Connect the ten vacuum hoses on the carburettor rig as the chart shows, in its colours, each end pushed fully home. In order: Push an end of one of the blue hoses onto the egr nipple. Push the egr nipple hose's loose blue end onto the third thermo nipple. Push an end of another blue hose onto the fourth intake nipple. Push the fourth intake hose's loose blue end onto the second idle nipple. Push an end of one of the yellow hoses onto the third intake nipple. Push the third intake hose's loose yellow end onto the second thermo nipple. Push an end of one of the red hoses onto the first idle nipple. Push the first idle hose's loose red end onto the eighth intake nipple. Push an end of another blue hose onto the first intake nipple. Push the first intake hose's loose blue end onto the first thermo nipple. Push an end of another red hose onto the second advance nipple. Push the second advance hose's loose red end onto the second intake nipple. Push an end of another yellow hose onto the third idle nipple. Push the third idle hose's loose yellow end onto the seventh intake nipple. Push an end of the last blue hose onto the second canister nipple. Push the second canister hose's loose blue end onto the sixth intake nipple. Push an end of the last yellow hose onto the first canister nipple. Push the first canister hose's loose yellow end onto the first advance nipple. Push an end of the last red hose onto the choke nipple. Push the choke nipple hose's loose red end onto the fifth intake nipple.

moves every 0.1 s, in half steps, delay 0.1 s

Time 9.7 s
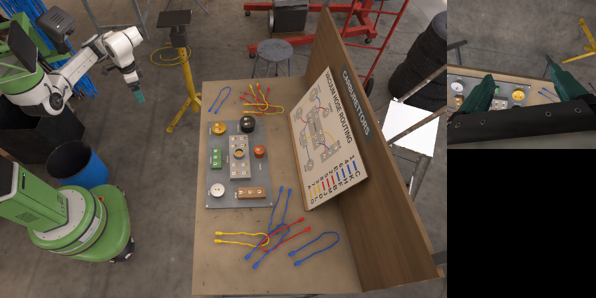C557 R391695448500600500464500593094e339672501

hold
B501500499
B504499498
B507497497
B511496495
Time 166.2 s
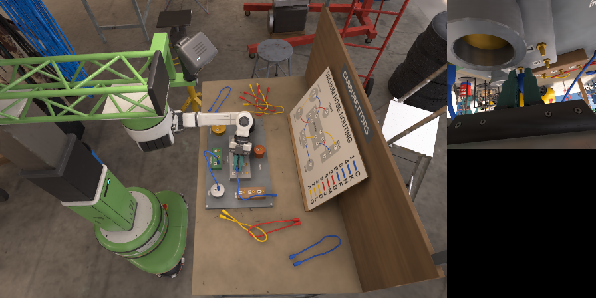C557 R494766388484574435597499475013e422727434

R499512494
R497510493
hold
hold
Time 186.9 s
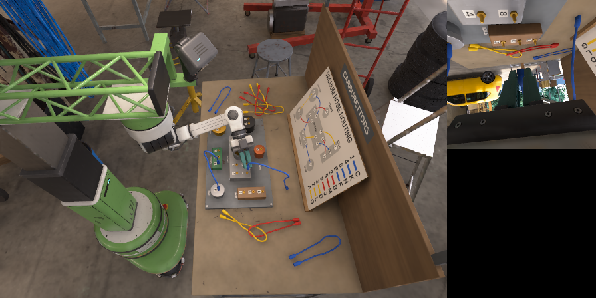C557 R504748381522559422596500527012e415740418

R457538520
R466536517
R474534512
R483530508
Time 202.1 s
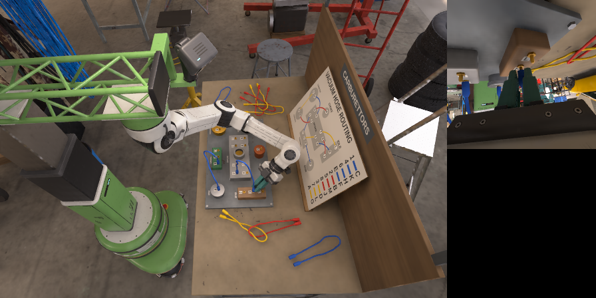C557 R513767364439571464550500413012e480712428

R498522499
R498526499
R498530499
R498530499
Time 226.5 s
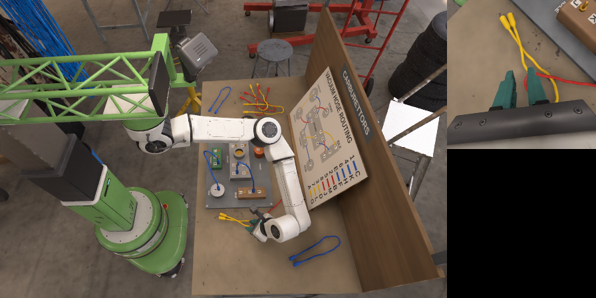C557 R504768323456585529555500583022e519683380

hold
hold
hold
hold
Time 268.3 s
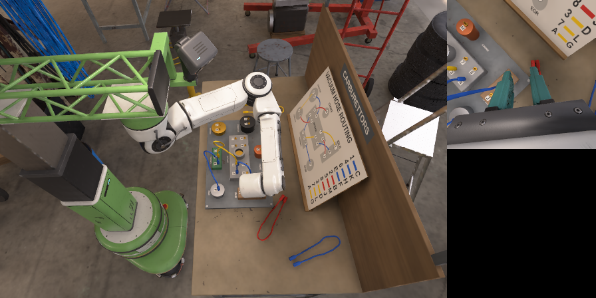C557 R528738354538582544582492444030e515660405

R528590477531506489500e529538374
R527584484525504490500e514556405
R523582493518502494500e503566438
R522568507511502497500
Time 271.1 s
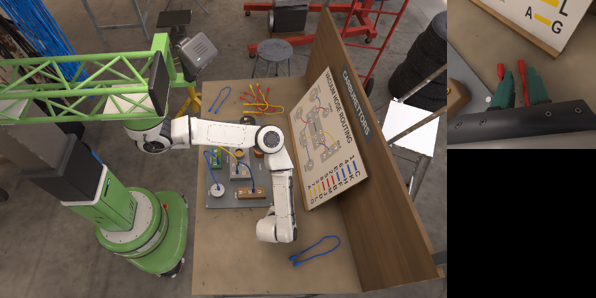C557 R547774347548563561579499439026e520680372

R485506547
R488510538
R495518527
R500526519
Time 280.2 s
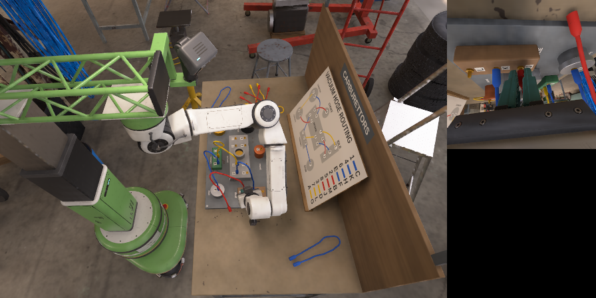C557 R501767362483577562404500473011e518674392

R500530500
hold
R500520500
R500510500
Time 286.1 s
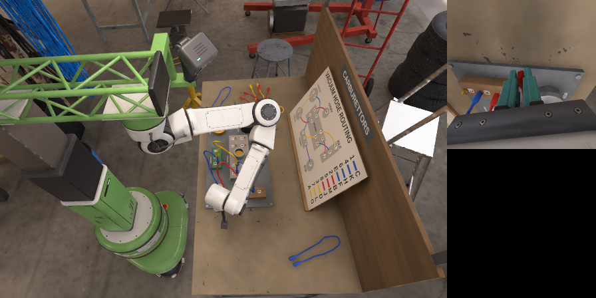C557 R486767343514597519403518481012e519672392

R538444481492466514500
R548454483494466513500
R556466486494466513500
R562476491496466514500
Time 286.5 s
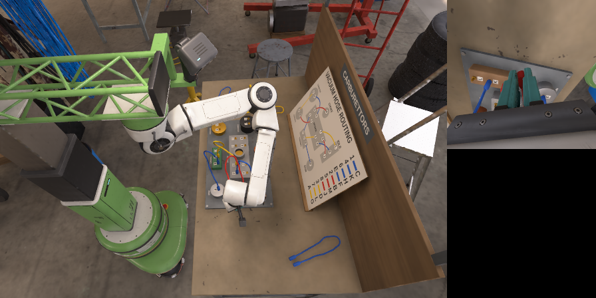C557 R496755339499599515411507455012e515663403

R566484496496464514500
R568492500498464515500
R566496508499466513500
R564496519500466514500e489510521
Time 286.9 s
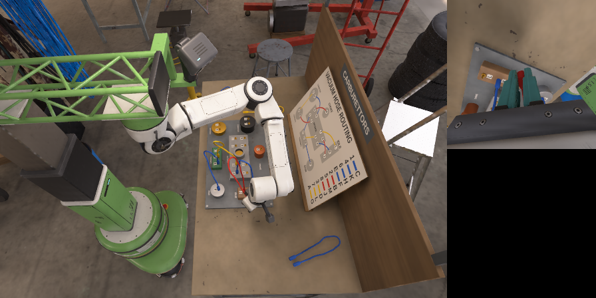C557 R510752339485598512425497433012e513665409

R558496532502466515500e488504523
R551498543502466515500
R541498551505468515500
R533498561507468516500
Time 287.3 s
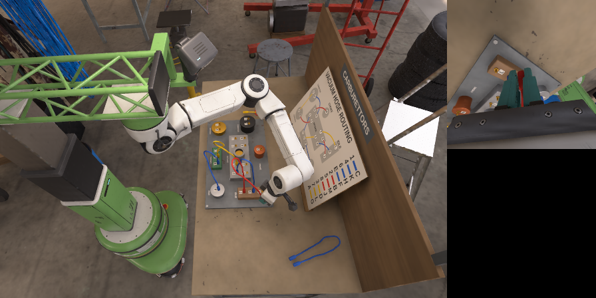C557 R520752346473596508443491419012e510666413

R524498564507468516500
R513498570507466516500e475506536
R503500570508468517500e476500535
R492502570510468518500e478498531
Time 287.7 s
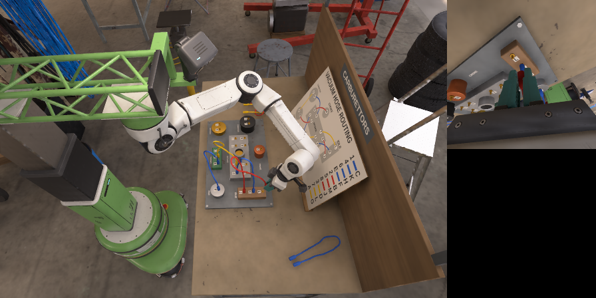C557 R525751362459591504468490406012e505668422

R477502568512470519500
R465500563513470517500
R451506559513470517500
R442508556513474517500e452530548
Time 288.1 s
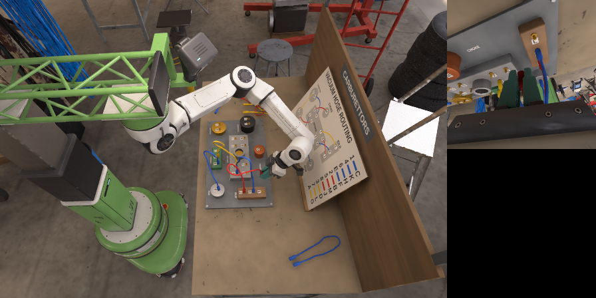C557 R519752374448585502488495401012e500669428

R438514553509480515500
R445526546506490509500
R458536533
R478544517
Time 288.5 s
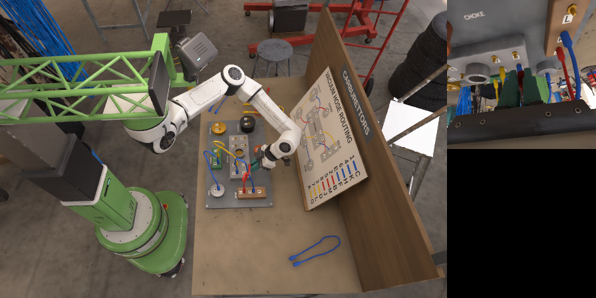C557 R508756385441581500501500400012e490674438

R494538506
hold
R500504500
hold
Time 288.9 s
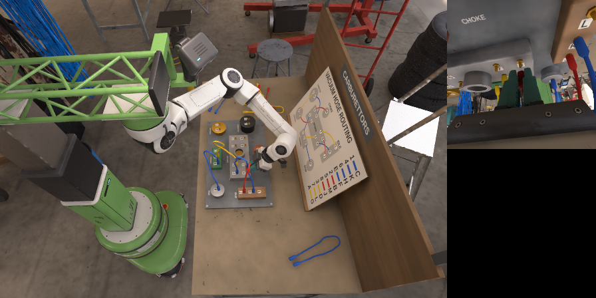C557 R506762386441581500500500400012e488678438

hold
hold
R503500499498498499500
R504504498
R503506499
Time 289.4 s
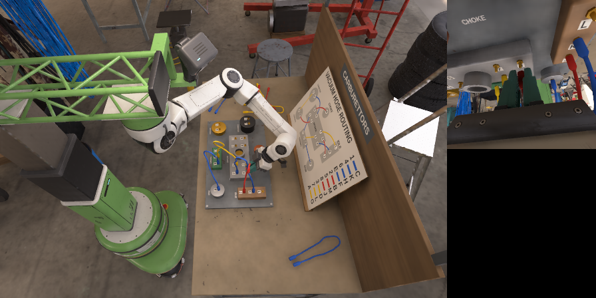C557 R506763386441581499501500400012e488678438

R500506500
R500508500e504498498
R500512500
R500514500
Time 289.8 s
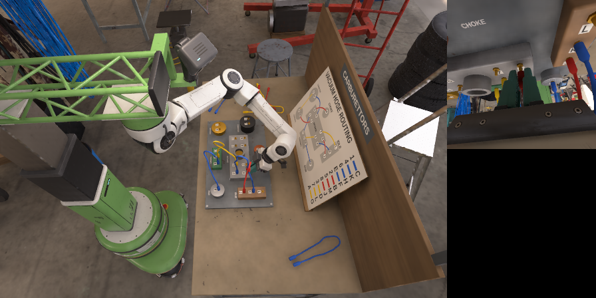C557 R507765386441581499501500400012e488679438

R498516499
R501518498
R501520498
R501524498
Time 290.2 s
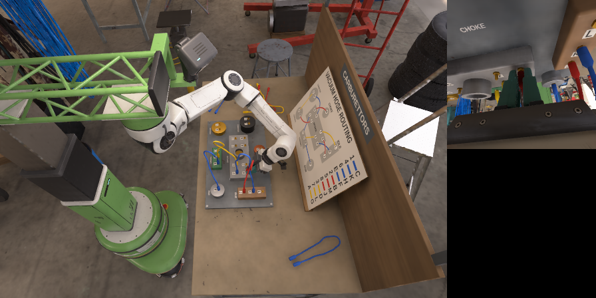C557 R506767386440580499501500400012e489681437

R501526498
R501522498
R501520498
R501510498
R501500498
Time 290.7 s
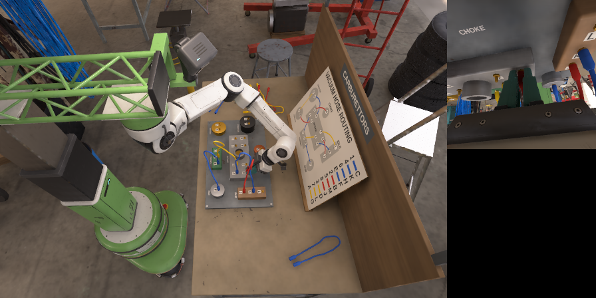C557 R506768386439580500501500400012e489682437

R501498498
hold
hold
R501498498498500499514
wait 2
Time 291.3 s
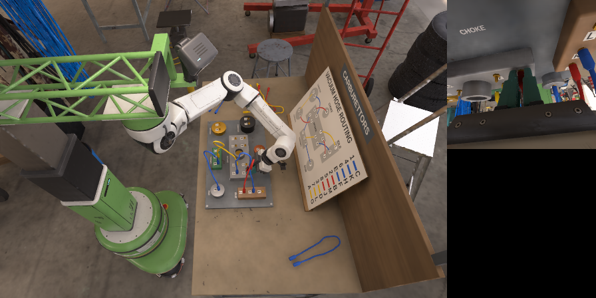C557 R506768386441581499501500400012e489681437

hold
R500498500
hold
R509492501
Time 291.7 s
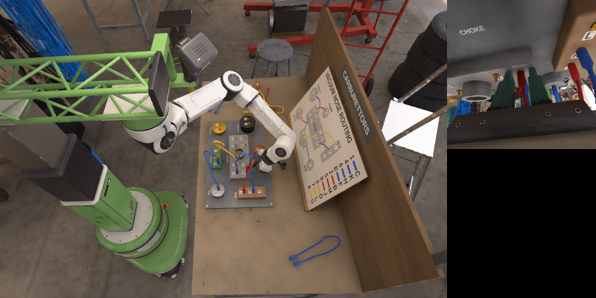C557 R506767386441581499501499400026e488681438

R525478501e514482492
R536460513502496501500
R539444532501492498500
R531440545499484497500
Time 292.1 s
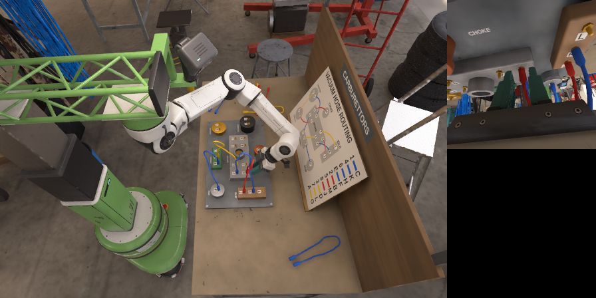C557 R511763387441581499502500400026e490678437

R517446553500472496500e451490540
R504456554502464497500e433508548
R492462554502462497500e425508548
R484468552500462496500e429504543
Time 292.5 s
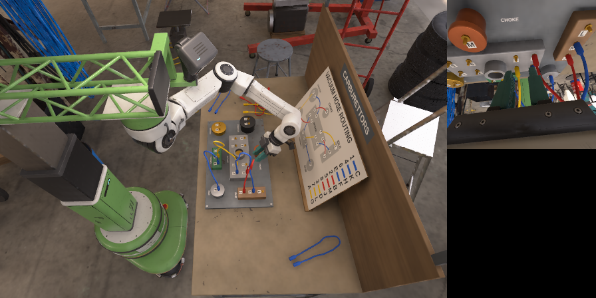C557 R515751398445582488520500402026e481675444

R477470552499462497500e422500541
R471474550500462500500e421508536
R466476547499462502500e422506531
R461478547498464503500e421498529
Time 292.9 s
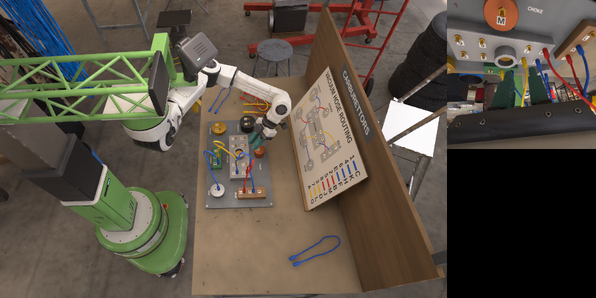C557 R511745409452584474547499411026e465676453

R459478547497464505500e421496524
R453480553497468505500e419496520
R445478558497478505500e421488517
R454482547498488503500e443484512
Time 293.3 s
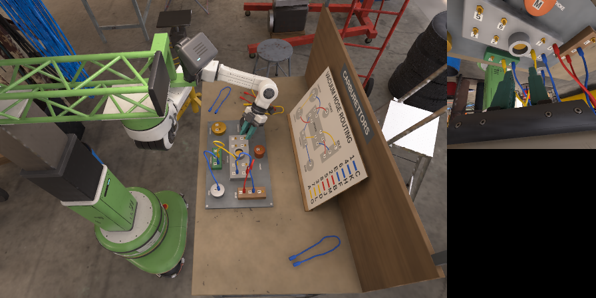C557 R501740421458581459569499428026e444675460

R478490524
R494498506
hold
hold
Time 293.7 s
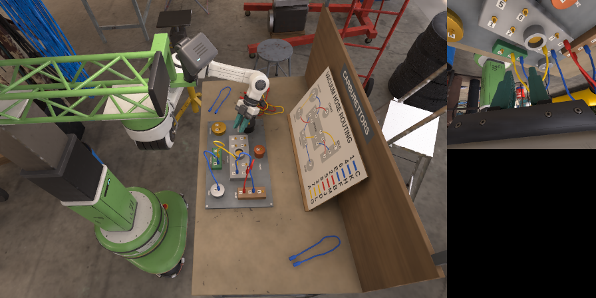C557 R496738426459581457572500430026e440673460

Re498508499
Re495524497
hold
hold
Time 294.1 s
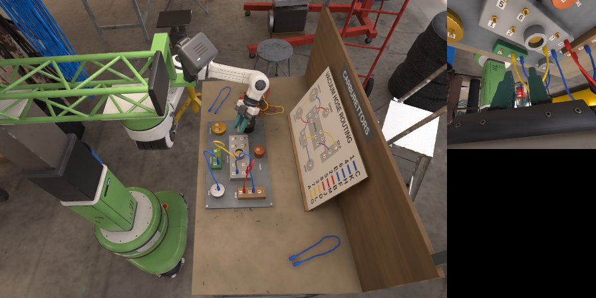C557 R496738426459581457572500430026e440676460

hold
B500501500
B500506500
B500515500
B500524500
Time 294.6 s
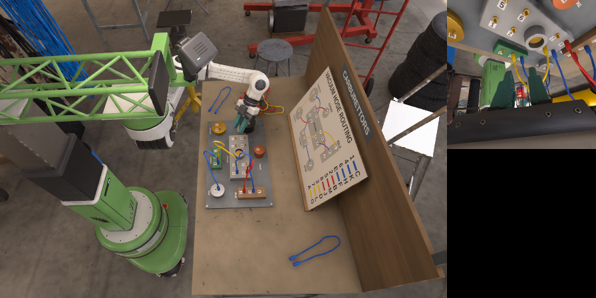C557 R496738426459581458572500430026e440676461

B500531500
B500537500
B500542500
B500546500
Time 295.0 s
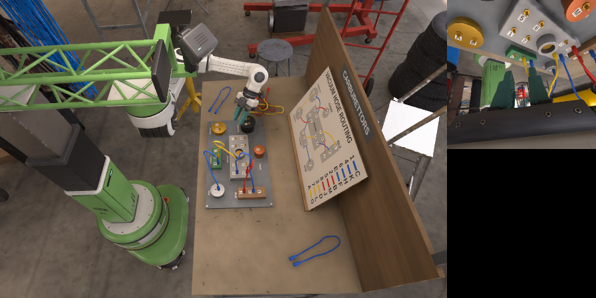C557 R496738440459581458572500430026e440676474

B501549500
B501550500
B500550500
B500547500
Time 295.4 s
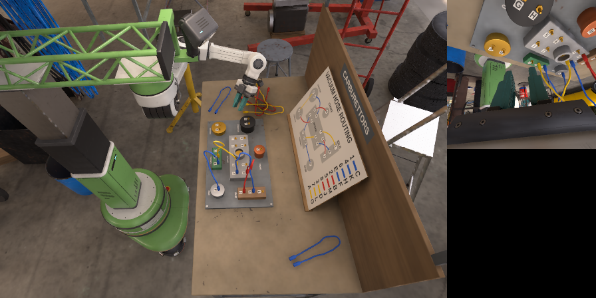C557 R497738461459581458572500430026e440676495

B500543500
R501500498 B500538500
B500532500
B500525500
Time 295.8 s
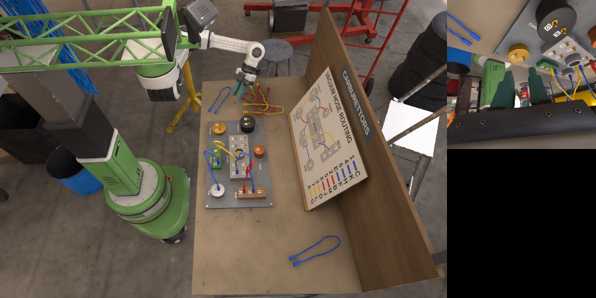C557 R496738481459581457572500430026e440676515

B500517500
B500508500
hold
hold
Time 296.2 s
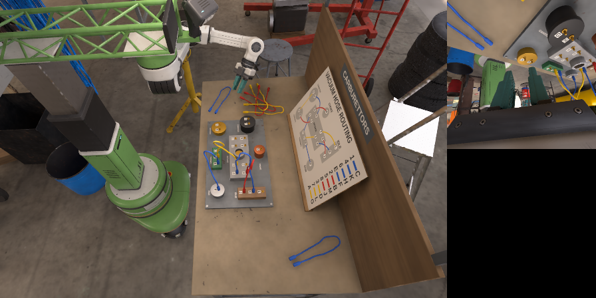C557 R497738489459581457572500430026e440676523

hold
hold
R500500500
Re501496498
hold
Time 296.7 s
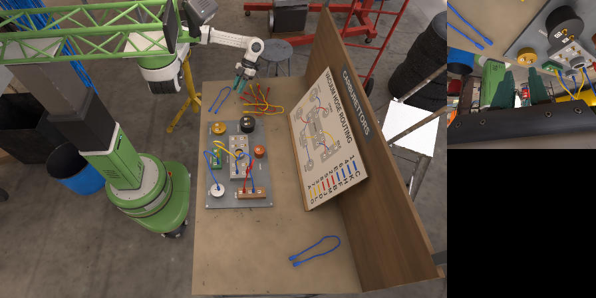C557 R497738488459581458572500430026e440676523

Re502488497
Re502486497
R500502500e505480496
Re503482495
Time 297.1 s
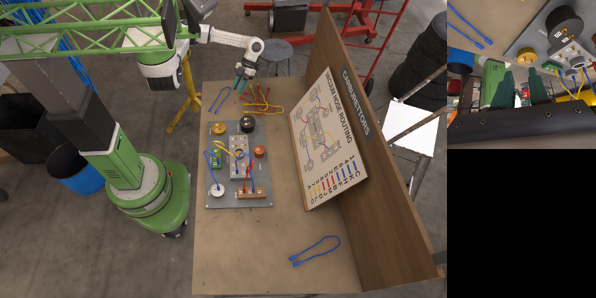C557 R497738488459581458572500430026e440674522

R500500500e503480495
Re503482495
Re503484495
R500498500e503484495
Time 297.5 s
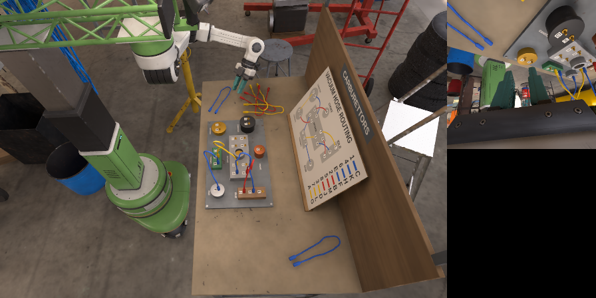C557 R497739488459581457572500430026e441670521

Re502486497
R498498499e502490497
Re501494498
hold
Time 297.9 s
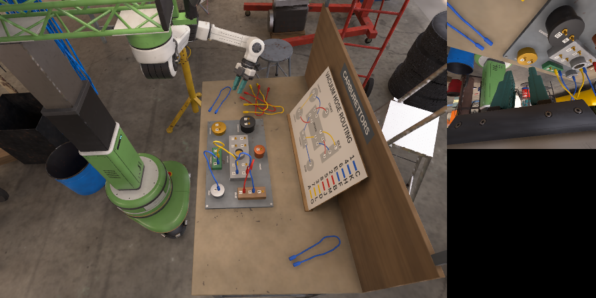C557 R496738488459581457572500430026e442667520

hold
hold
hold
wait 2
R500500500502498501500
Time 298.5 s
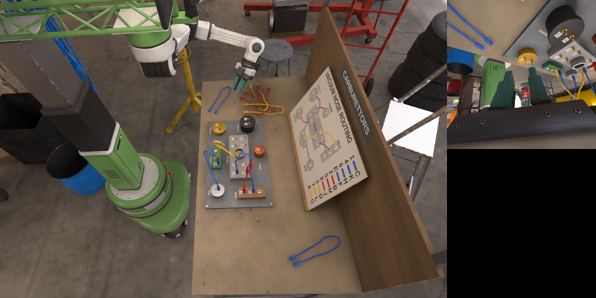C557 R496738488459581458572500430026e442667520

R499500502502494504500
R496500502503488507500
R493500503505482510500
R493502503509478512500
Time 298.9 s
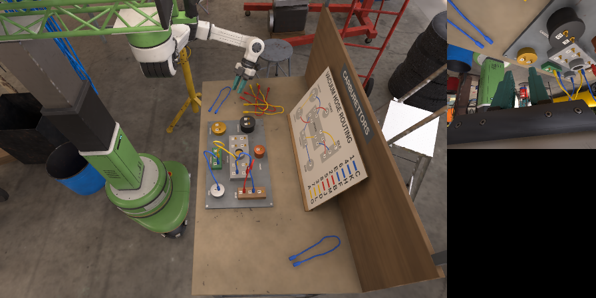C557 R496739489459580457575503434026e442667520

R491504504509474515500
R490504505512470519500
R487504506512466522500
R487504506515462526500
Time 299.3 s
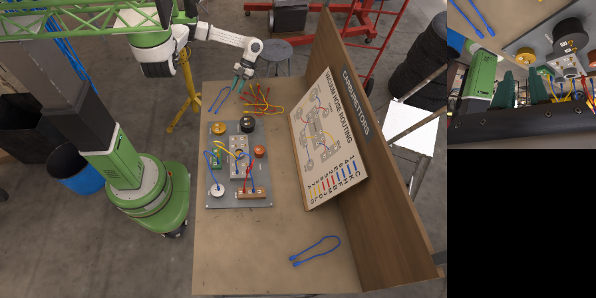C557 R494739490458579455585516449026e441668520

R486504508515456528500
R485504509519454531500
R482506510519452533500
R482506510520450536500
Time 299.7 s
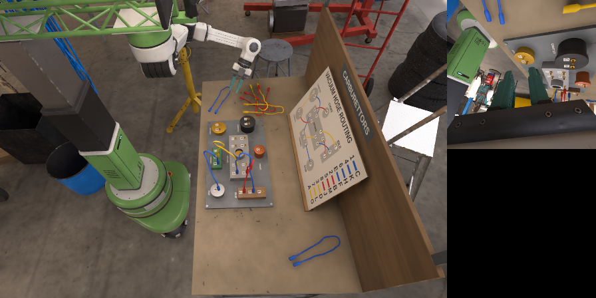C557 R492740491457576450590538480026e439668520

R482506510521448539500
R482506510522446540500
R482506510523444543500
R480506509524444545500
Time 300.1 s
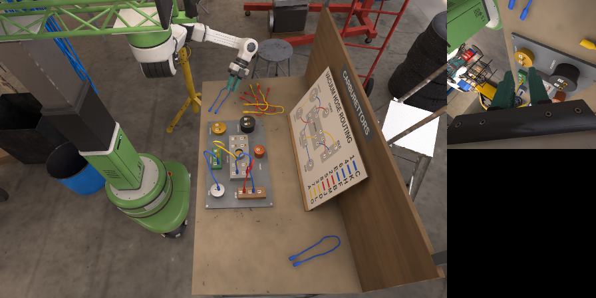C557 R488742494457572445576561520026e437669520

R479506511525444546500
R479504511525444546500
R479504511524444548500
R481506512524446548500
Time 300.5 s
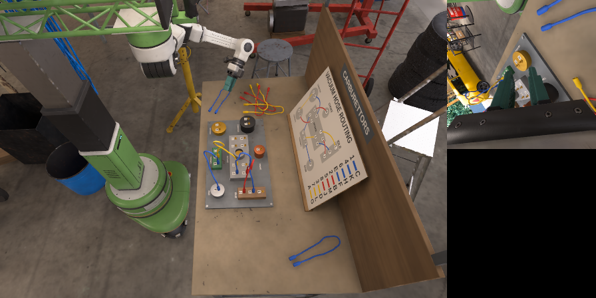C557 R484743496457568440536574557026e434669520

R481506512524448548500
R481504512521448549500
R482504510520450548500
R483506508521454546500
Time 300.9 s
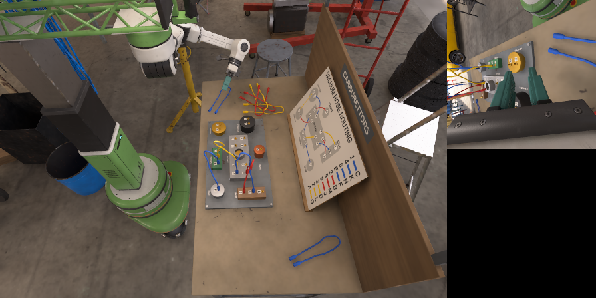C557 R480744498459563435485566574026e432670520

R483504508522456544500
R483502508518458542500
R483504508517462541500
R486504508514466537500
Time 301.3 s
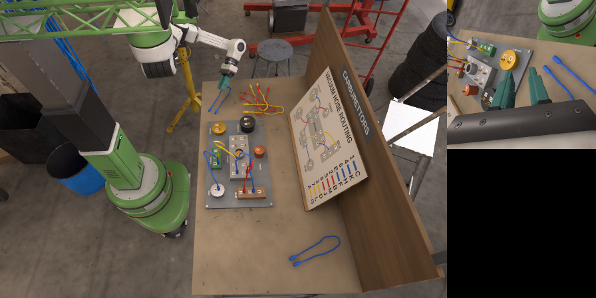C557 R476745500461560430442543570026e430670520

R489502507514468535500
R489502507513472532500
R490502505511476528500
R492502505510480522500
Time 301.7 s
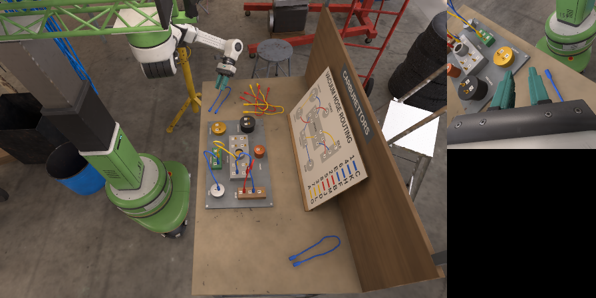C557 R473746502462557427418515555026e428670520

R493502503507482519500
R493500503505486515500
R494500501504492509500
R497500501501496506500
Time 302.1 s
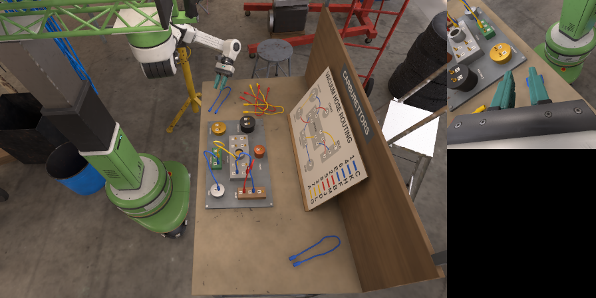C557 R472746503464556426411503545026e428670520

R500500500
hold
hold
R499530497500500500504
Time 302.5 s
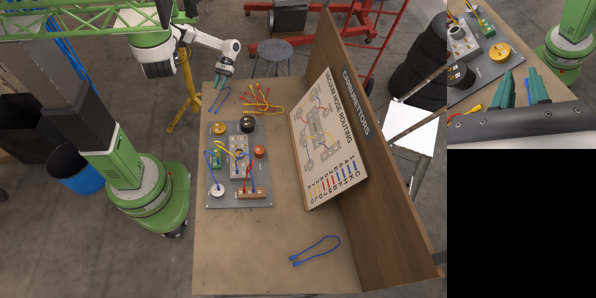C557 R471747503464556425410500544026e428670520

R498564496
R497580493
R498578496503500499500
R499568494
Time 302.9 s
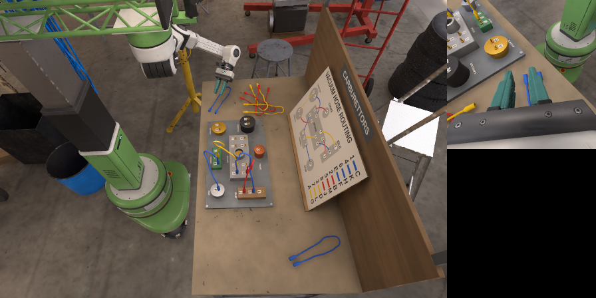C557 R471757502464555425410500543028e431677517

R498554496
R498532496
hold
hold
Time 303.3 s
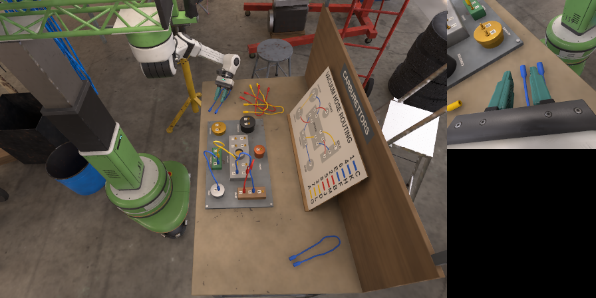C557 R471769501464556425410500544030e435685514

hold
hold
R492514483
R482530465498498499500
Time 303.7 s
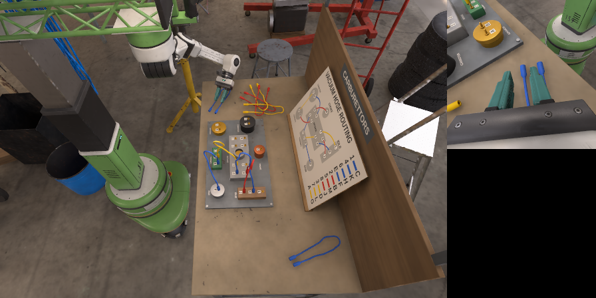C557 R471769501464556426410500544030e435685514

R479540458
R483538466500498500500
R490532478
R494526487
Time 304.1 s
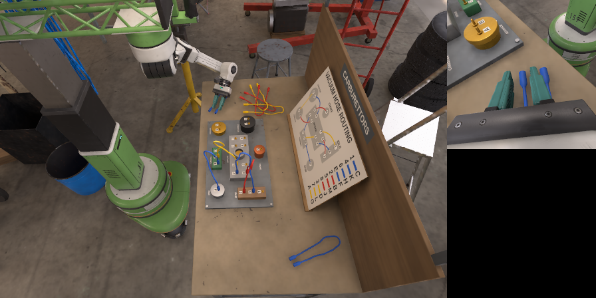C557 R467777493465556425409500542030e431690511

R496516495e499516490
hold
hold
R499502497500500500470
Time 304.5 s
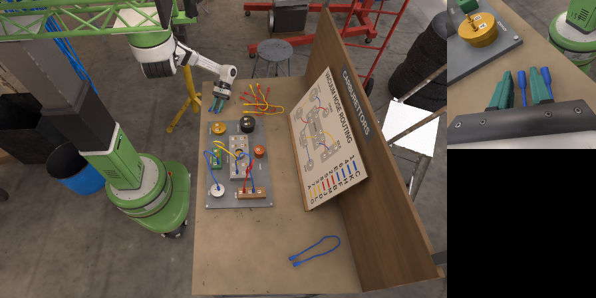C557 R466780492465556425409500542030e431693509

hold
hold
hold
hold
hold
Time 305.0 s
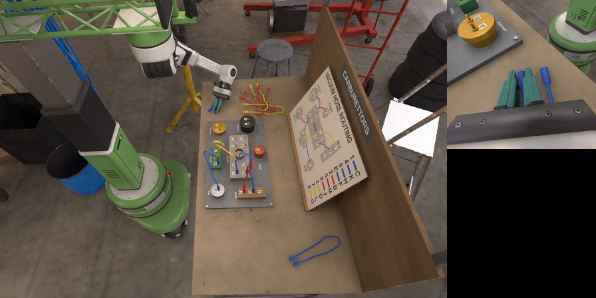C557 R466780492465556425409500542012e431693509

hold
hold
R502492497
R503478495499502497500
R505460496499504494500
